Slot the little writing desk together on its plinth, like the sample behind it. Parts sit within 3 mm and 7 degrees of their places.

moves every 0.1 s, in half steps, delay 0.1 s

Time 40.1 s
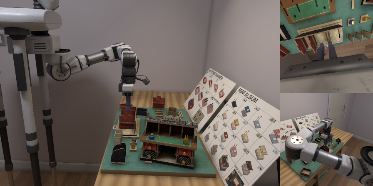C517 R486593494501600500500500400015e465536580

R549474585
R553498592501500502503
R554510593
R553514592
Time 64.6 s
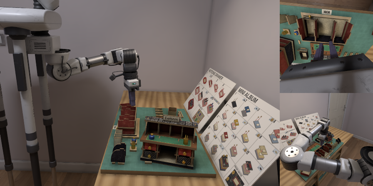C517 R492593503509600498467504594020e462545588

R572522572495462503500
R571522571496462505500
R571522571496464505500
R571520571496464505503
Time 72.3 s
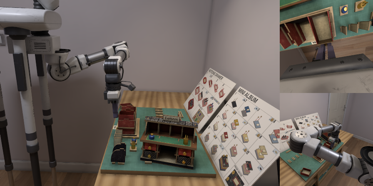C517 R472602483507600500500500400010e468534573

R500530500
R500522500
R500514500
hold
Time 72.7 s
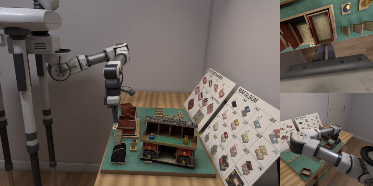C517 R472608483508600500500500400010e469536572

hold
hold
R500500500500500500510
hold
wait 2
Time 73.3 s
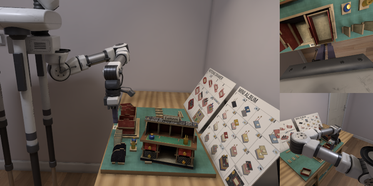C517 R472608483508600500500500400015e469537572

hold
hold
R500494500
R501480502
R505456504
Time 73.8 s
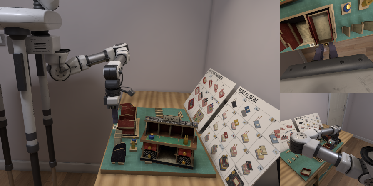C517 R472607483508600500500500400020e469537572

R511430505501500502500
R524416515e485476517
R546416530501500504500
R566434545500500507500
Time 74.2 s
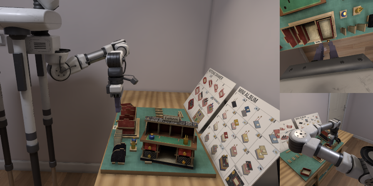C517 R475592485507600500500500400020e466532574

R580458555501502509500
R587478560501502509500
R591488562501500509500
R591492562501500509503
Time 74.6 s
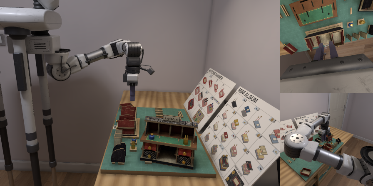C517 R492584497500600500499500400020e463532581

R593492561501502509500
R593494561500502507500
R593494561500500507500
R591492562500500507500
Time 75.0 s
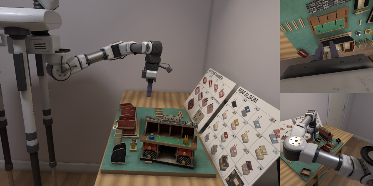C517 R512582511493600500498500400023e463535583

R593492561501502509500
R593494561501502509500
R593494561500500507500
R589496559502500506500
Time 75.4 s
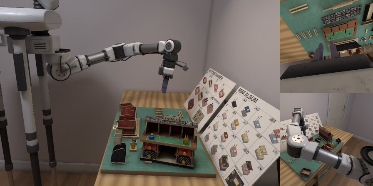C517 R531581524486599500498499400023e467536578

R584498555502502506500
R568504541502502506500
R544512526
R522512512
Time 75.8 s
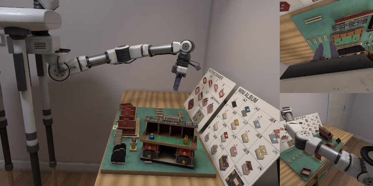C517 R547581535481598499497499400023e473539564

hold
R502502499
hold
hold
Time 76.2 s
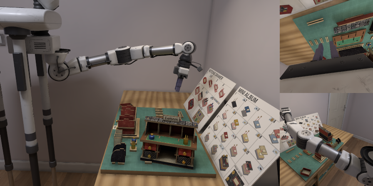C517 R548582536481598500497500400023e474540560

B500498500
B499495500
B498490500
B497484500
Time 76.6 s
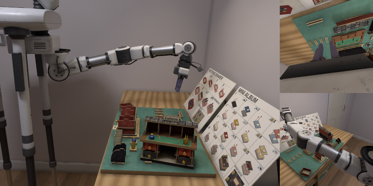C517 R548582534481598500497500400023e474540560

B495478500
B494474499
B494470499
R500500500 B493466500
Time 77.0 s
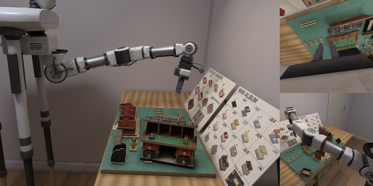C517 R548582524482598500497500400023e473540551

B492462500
B492460499
B492458499
B491457500
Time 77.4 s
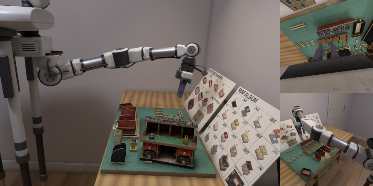C517 R547582507482598500497500400023e473540535

B491456500
B491457499
B492458499
B492460500
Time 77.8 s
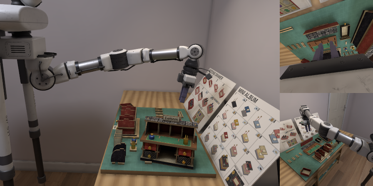C517 R546582488482598500497500400023e472540516

B492462500
B493465500
B494469499
B494473499
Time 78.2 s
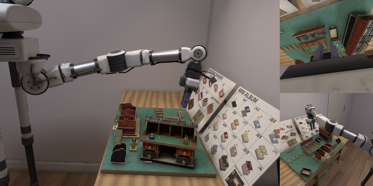C517 R546582472482598500497500400023e471540499

B495478500
B496483500
B498488500
B499493500
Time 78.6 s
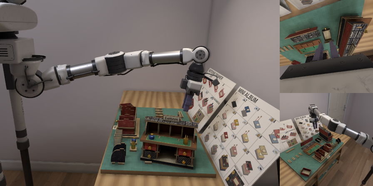C517 R545582463482598501496500400023e471540489

hold
hold
hold
hold
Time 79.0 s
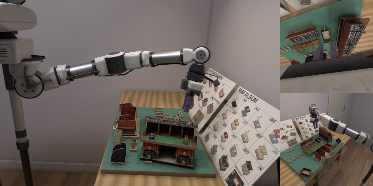C517 R545582462482598500496500400023e471540487

hold
R501500502
R502504503
R502530503
R504562502
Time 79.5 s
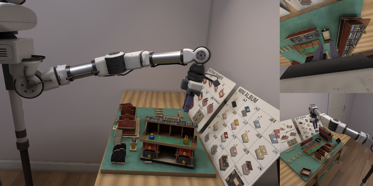C517 R546583462482598500496500400023e471540487

R505588504501498502500
R502594503
R501590502500500500500
R500578500
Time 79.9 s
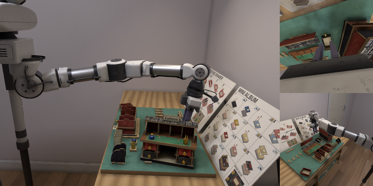C517 R546601463481598501497500400023e472547490

R500558500
R500536500
R500516500
hold
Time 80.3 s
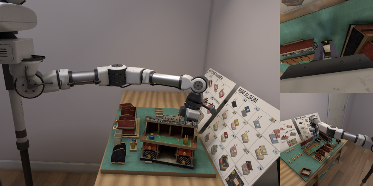C517 R546612463481598501497500400023e472554491

hold
hold
hold
R499498503
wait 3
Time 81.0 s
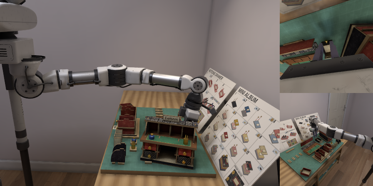C517 R546612463481598501497500400023e472554492

R500508500
R500518500
R498532501
R498538501
R498534501
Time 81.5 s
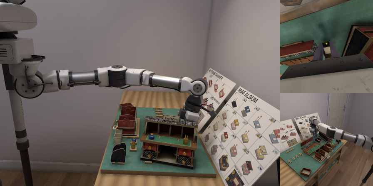C517 R546615463481598501497500400023e472556492

R500522500
R500512500
R500504500
hold
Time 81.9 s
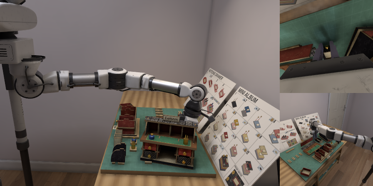C517 R546621463481598501497500400023e472558492

R500500500500500500478
hold
R500500500
hold
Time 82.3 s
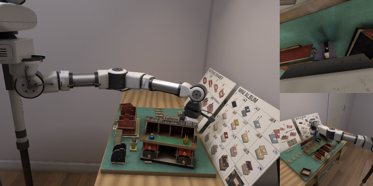C517 R546621463481598501497500400011e472558492

R500496500
R500486500
R498470501
R497442502500502500500
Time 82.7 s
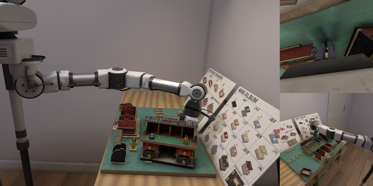C517 R546619463481598501497500400010e472558492

R493418504499508498500
R482410509496518498500
R471420517494528499500
R462446523493534497500
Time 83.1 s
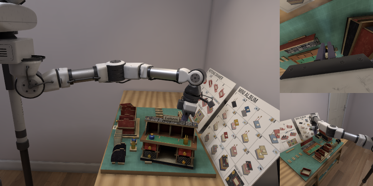C517 R543602465483598501488499401010e470550496

R459474522493536497500
R459490522493538497500
R461494521495538496500
R462496523495538496500
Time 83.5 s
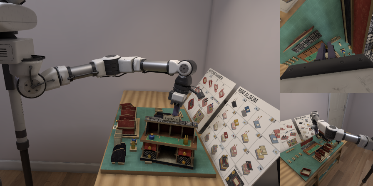C517 R535597469486599501461495408010e464546508

R460496524495538496500
R459496522493538497500
R459496522495538496500
R459496522495538496500
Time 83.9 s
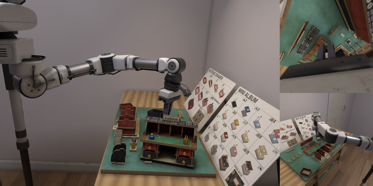C517 R526596474489599500437493423010e457545519

R460496524496538498500
R460494524496536498500
R460494524498536497500
R459496522497538495500
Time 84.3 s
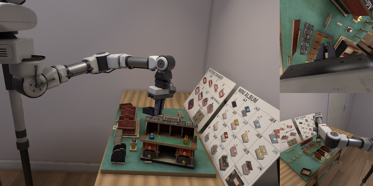C517 R518595479492600500418494443010e449545528

R461496521497538495500
R462494523498538497500
R460494524499538496500
R460496524499538496500
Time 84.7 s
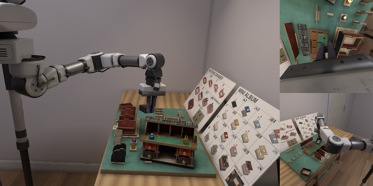C517 R509594484496600500405496468010e440546535

R459496522499538496500
R459496522501538497500
R459494522501538497500
R460494524501538497500
